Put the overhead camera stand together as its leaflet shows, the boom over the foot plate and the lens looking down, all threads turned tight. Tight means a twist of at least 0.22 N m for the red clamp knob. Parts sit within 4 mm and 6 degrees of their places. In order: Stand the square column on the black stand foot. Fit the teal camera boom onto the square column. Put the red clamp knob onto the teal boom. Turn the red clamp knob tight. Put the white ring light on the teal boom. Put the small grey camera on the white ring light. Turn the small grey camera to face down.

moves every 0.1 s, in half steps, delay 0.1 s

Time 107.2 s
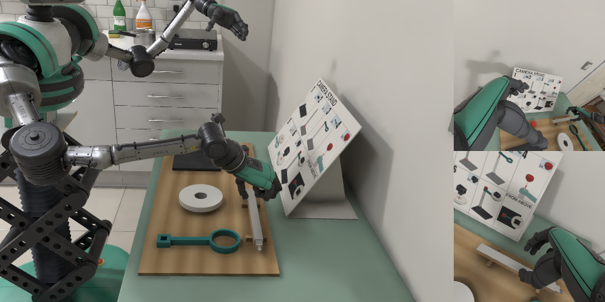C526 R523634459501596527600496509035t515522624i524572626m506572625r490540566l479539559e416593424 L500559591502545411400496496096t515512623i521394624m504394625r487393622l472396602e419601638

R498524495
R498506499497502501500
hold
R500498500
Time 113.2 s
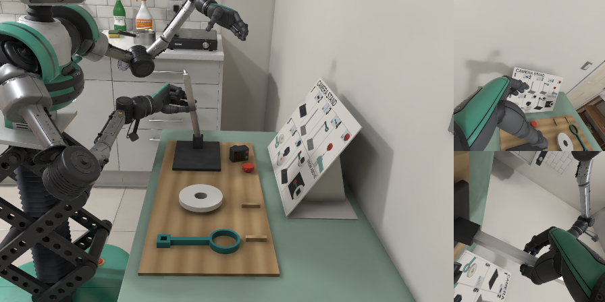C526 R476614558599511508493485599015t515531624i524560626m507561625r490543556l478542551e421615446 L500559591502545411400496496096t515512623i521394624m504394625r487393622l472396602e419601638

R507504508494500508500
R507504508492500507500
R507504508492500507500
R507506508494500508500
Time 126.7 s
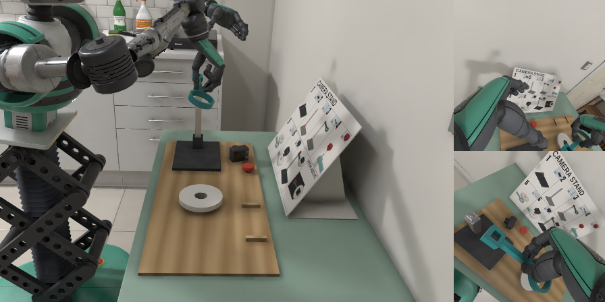C526 R484588532476596488596526514007t515534624i523556625m508556625r490543556l478542551e444554456 L500559591502545411400496496096t515512623i521394624m504394625r487393622l472396602e419601638

R485488558500516475500
R487494541501510480500
R493500521
R496500507
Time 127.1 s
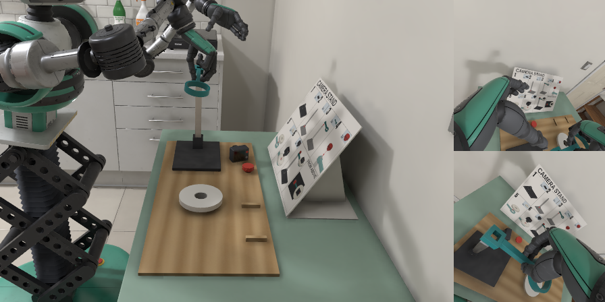C526 R482586542489599489599511506007t515534624i523556625m508556625r490543556l478542551e446551463 L500559591502545411400495496096t515512623i521394624m504394625r487393622l472396602e419601638

hold
R500498500500500500500
R500500500
R501504498
R502508496
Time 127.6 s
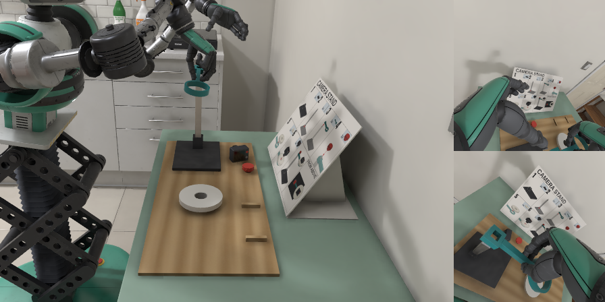C526 R482586542489599489599512506007t515534624i523556625m508556625r490543556l478542551e446551463 L500559591502545411400496496096t515512623i521394624m504394625r487393622l472396602e419601638

R502510496
R502510496i498488496m498489494
R502508496501502498500e498498495
R501508498
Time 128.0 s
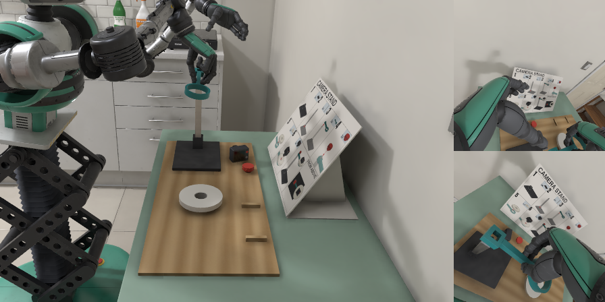C526 R483589541489599489599512506007t515534624i523556626m507556625r490543556l478542551e446553462 L500559591502545411400496496096t515512623i521394624m504394625r487393622l472396602e419601638

R501508498
R501510498
R501510498
R497508501
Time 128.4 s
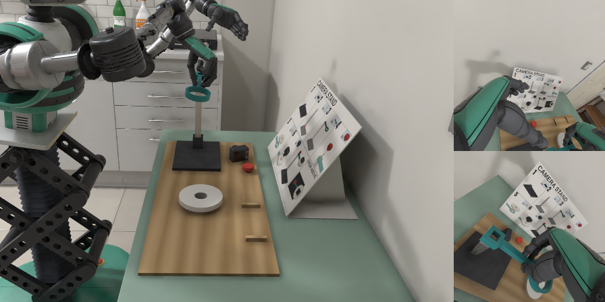C526 R483591541490599490599511505007t515534624i524556626m507556625r490543556l478542551e446553461 L500559591502545411400495496096t515512623i521394624m504394625r487393622l472396602e419601638

R493504505
R492500507
R494498506497500496500
R496496503495500493500
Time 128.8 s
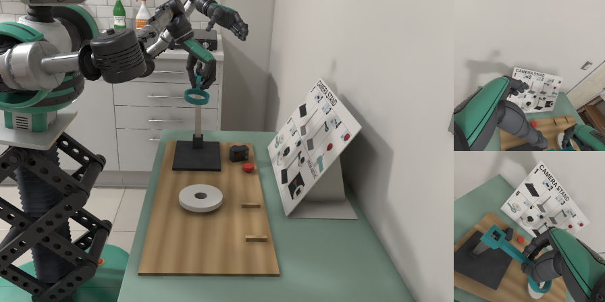C526 R482592542490599490599511505007t515534624i524556626m507556625r490543556l478542551e446553462 L500559591502545411400496496096t515512623i521394624m504394625r487393622l472396602e419601638

R497496501490500490500
R499496502487500486500
R499496502487500486500
R499498502490500488500
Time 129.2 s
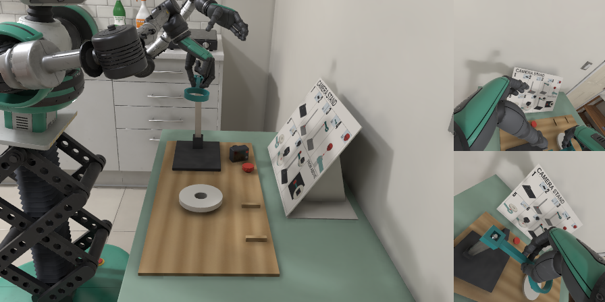C526 R482592542497599483600504504007t515534624i524556626m507556625r490543556l478542551e446552464 L500559591502545411400495496096t515512623i521394624m504394625r487393622l472396602e419601638

R498504499494500494500
R499510497
R499508497
R500504500
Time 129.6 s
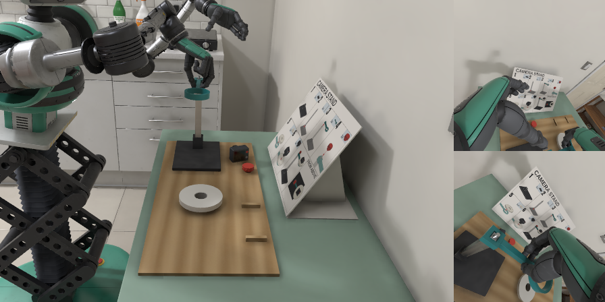C526 R482593542502598478600499505007t515534624i524556626m507556625r490543556l478542551e446551466 L500559591502545411400496496096t515512623i521394624m504394625r487393622l472396602e419601638

hold
hold
Rt502521493i498489496m499490496
Rt501510497i499495498m499495498
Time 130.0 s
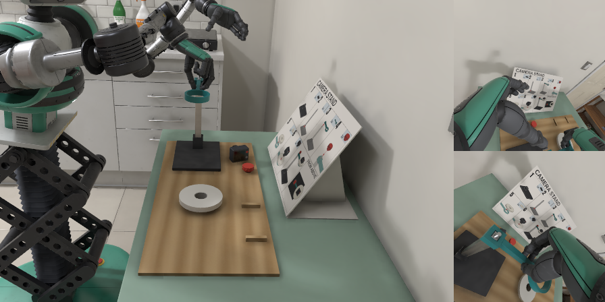C526 R482593542502598478600499504007t515534624i524556626m507556625r490543556l478542551e446551466 L500559591502545411400496496096t515512623i521394624m504394625r487393622l472396602e419601638

R500496500t500499500i499500500m500500499
Ri500501500m500501500
Rt500499500i500502500m500502500
R498498499t500499500i500502500m500502500
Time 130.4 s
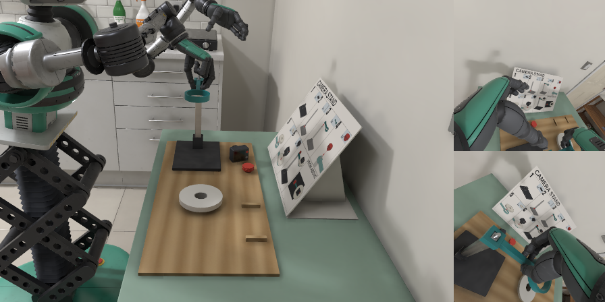C526 R482593542502598478600499504011t515532625i524557626m507558625r490543556l478542551e446551466 L500559591502545411400496496096t515512623i521394624m504394625r487393622l472396602e419601638

Rt500497500i500503500m500503500
Rt500493500i500510500m500508500r500500503l500499503
Rt500495500i500509499m500508500r500499504
Ri500506499r500496505l501498506
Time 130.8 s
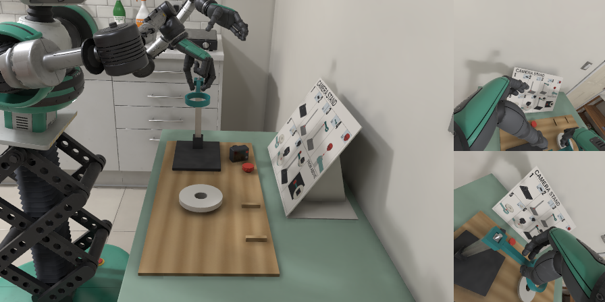C526 R482593542502598478600499504023t515527625i524565626m507564625r490543558l478541553e446551466 L500559591502545411400496496096t515512623i521394624m504394625r487393622l472396602e419601638

Rr500498505
R504492502r500500504l500500503 L499504506498502499500
R512472504501498503500r500501503l500500502 L499514522495510497500
R531466505502490508500t500496500i500504500m500504500r500500502l500500502 L497528539493514496500
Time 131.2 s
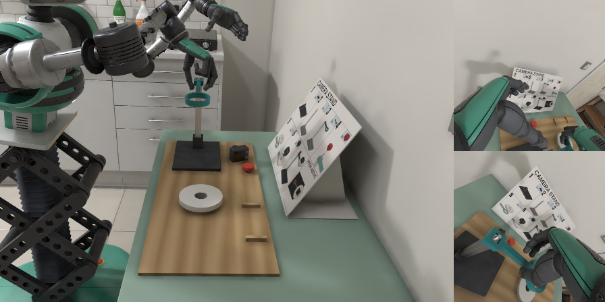C526 R483590542501598479600500505026t515526625i524567625m507567625r490541564l478540558e446550466 L500560593499544410400496499096t515512623i521394624m504394625r487393622l472396602e418602638

R566480508505478516500t500491500i500510500m500510500r500500502e501502503 L494538549495510497500
R593504504508466523500t500488500i500512500m500512500r500500502e505518503 L493544551498502499500
R604528492508454527500r500500501e509532505 L494544549504494502500
R600554478509446525500e510550498 L494542542507490504500
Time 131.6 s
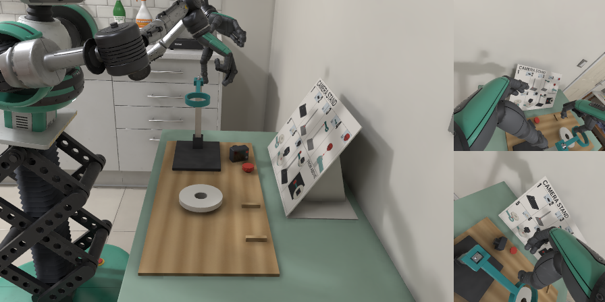C526 R497589543492598481596512523045t515517625i524577625m507577625r490541566l478539559e447551467 L498567602497542409400498502096t515512623i521394624m504394625r487393622l472396602e414605639

R588570470512442520500e506558492 L491530534505490503500
R573586464515440515500e504564488 L493522521504492502500
R559596461516438508500e500566487 L497508510
R546604461518438500500e499570486 L499502502502500501500
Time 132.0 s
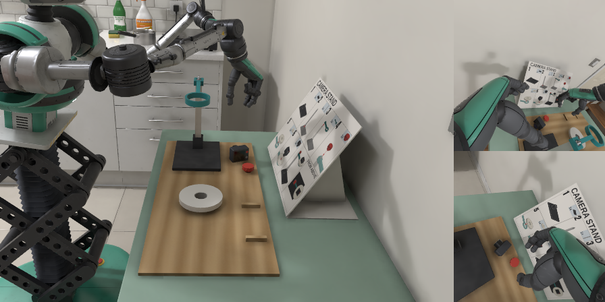C526 R515605537485597484576522562051t515514625i524579625m507579625r490541566l478539559e449562467 L497574608502545411400496495096t515512623i521394624m504394625r487393622l472396602e409608642

R535610464521440495500e493572483
R523606469523444492500
R513598475521452486500
R508582484516464486500
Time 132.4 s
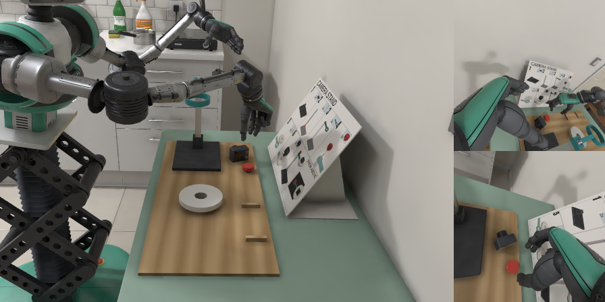C526 R522629530495600495540507591051t515514625i524579625m507579625r490541566l478539559e447581464 L498574608502545411400495496096t515512623i521394624m504394625r487393622l472396602e408607642

R502566492512476490500
R499542497506486492500
R498520499
hold
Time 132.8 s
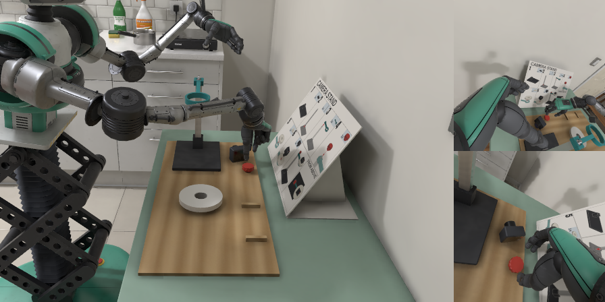C526 R523639529501600500529500596051t515514625i524579625m507579625r490541566l478539559e446587464 L497574608502545411400495496096t515512623i521394624m504394625r487393622l472396602e408607642

R500498500
hold
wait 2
R498510499
R498522499502500501500t500505500i500497500m500497500
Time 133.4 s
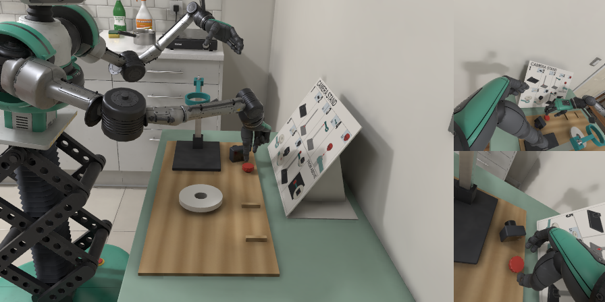C526 R522640529501600500529500596051t515514625i524579625m507579625r490541566l478539559e445587464 L497574608502545411400495496096t515512623i521394624m504394625r487393622l472396602e408607642

R498532499t500507500i500495500m500495500
R500534500
R500534500t500505500i500495500m500495500
R500530500t500504500i500495500m500495500
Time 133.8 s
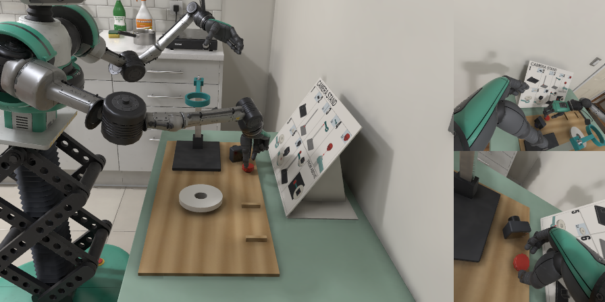C526 R522647529501600501529499596039t515520625i524574625m507574625r490541566l478539559e445591466 L497574608502545411400495496096t515512623i521394624m504394625r487393622l472396602e408607642

R498522499t500504500i500495500m500495500
R500514500t500505500i500495500m500495500
Rt500500499i500495500m499500500
R498504499499500502500t501506498i499498499m500498499
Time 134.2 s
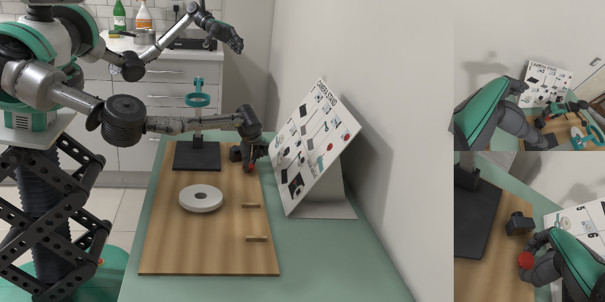C526 R522650529501600501529499596033t515522625i524569625m507570625r490541566l478539559e445592467 L497574608502545411400496496096t515512623i521394624m504394625r487393622l472396602e408607642

Rt501513497i499497499m500496498r500500497l501500498
Rt502518496i499495498m500493497
Rt502516497i499493499m500493498r500500497l501500497
Rr500500497
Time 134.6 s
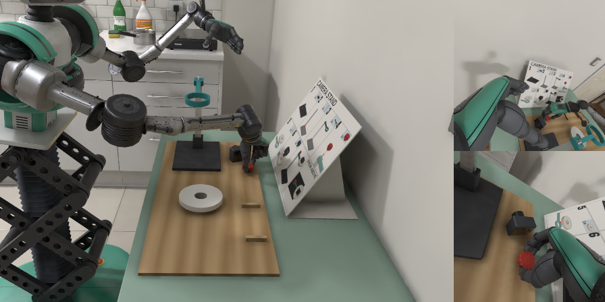C526 R522651529500600500529500596031t515524624i524570625m506570625r490541563l479539557e445592467 L497574608502545411400495496096t515512623i521394624m504394625r487393622l472396602e408607642

R500498500l500500498
R500486500r500500497l500500498
R500466500
R499442502502496501500t501514497r500500497l500501498e507472490
